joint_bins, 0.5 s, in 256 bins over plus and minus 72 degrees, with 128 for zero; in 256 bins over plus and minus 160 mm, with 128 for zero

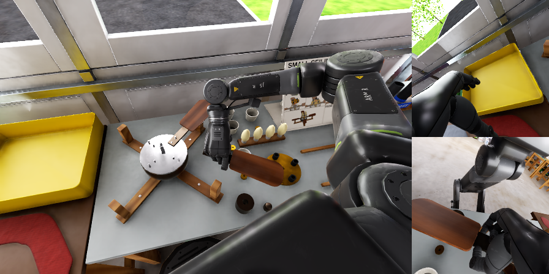R joints 83 54 -103 105 -62 85 90, 291 -237 136, -15 -18 -97, -77 64 0, 14, tips 18 25 108, 17 64 109, 6 45 63, -10 42 57, -22 42 51. L joints 121 77 -110 116 76 -67 42, 446 351 325, 0 0 -100, -100 0 0, 96, tips 15 12 123, 21 -106 124, 4 -106 125, -13 -107 122, -28 -104 102. Torso joints 364. Base. Head -28 52. Camera 60 -35 649, 54 -29 -79, -47 -88 0

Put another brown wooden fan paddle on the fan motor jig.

126 106 132 113 134 111 161 0 128 128 128 128 128 128 128 128 128 128 128 128 128 128 128 128 128 128 128 128 128 128 255 128 128 128 128 128 128 128 128 128 128 128 128 128 128 128 128 128 128 128 128 128
